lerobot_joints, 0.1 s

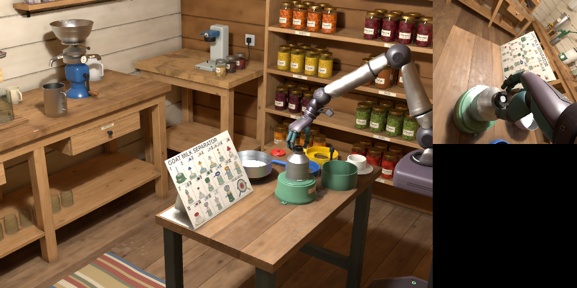R joints -2 29 14 96 35 35 -75, 547 206 238, 0 -1 -100, 47 88 -1, 47, tips 15 16 124, 24 78 126, 7 78 125, -10 40 66, -21 39 59. Torso joints 684. Base. Camera -486 2166 1178, 56 -73 -39, -80 -60 0
{"j1.pos": -2.1, "j2.pos": 29.3, "j3.pos": 14.0, "j4.pos": 96.0, "j5.pos": 35.4, "j6.pos": 35.2, "j7.pos": -74.7, "grip.pos": 49, "thumb_x.pos": 14.6, "thumb_y.pos": 15.7, "thumb_z.pos": 124.3, "index_x.pos": 24.0, "index_y.pos": 77.9, "index_z.pos": 125.6, "middle_x.pos": 6.8, "middle_y.pos": 78.3, "middle_z.pos": 125.5, "ring_x.pos": -9.9, "ring_y.pos": 40.5, "ring_z.pos": 65.8, "little_x.pos": -21.1, "little_y.pos": 39.4, "little_z.pos": 59.4, "t1.pos": 684.1, "forward.pos": 0.0, "left.pos": 0.0, "turn_left.pos": 0.0}

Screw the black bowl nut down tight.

{"j1.pos": 2.2, "j2.pos": 38.4, "j3.pos": 18.8, "j4.pos": 82.3, "j5.pos": 29.7, "j6.pos": 58.2, "j7.pos": -95.8, "grip.pos": 50, "thumb_x.pos": 14.7, "thumb_y.pos": 15.8, "thumb_z.pos": 124.4, "index_x.pos": 24.0, "index_y.pos": 77.7, "index_z.pos": 125.6, "middle_x.pos": 6.8, "middle_y.pos": 78.7, "middle_z.pos": 125.4, "ring_x.pos": -10.0, "ring_y.pos": 40.5, "ring_z.pos": 66.0, "little_x.pos": -21.6, "little_y.pos": 39.4, "little_z.pos": 59.4, "t1.pos": 684.6, "forward.pos": -0.1, "left.pos": 0.1, "turn_left.pos": 0.0}
